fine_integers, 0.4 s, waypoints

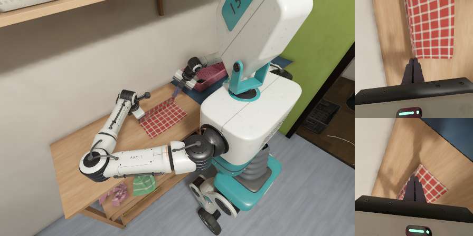R 525 -40 106, 42 29 -86, -78 -36 -51, 2. L 534 226 107, 39 -17 -90, -92 0 -40, 2. Base. Camera -118 419 773, 54 -38 -75, -66 -75 -9
52539,-4046,10573,-22341,13937,-2823,179,53396,22619,10680,-20249,20945,-6023,178,0,0,0

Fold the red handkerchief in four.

48658,-3881,7524,-22114,13894,-3412,36,49498,22906,7634,-20002,20629,-6412,0,0,-2,2
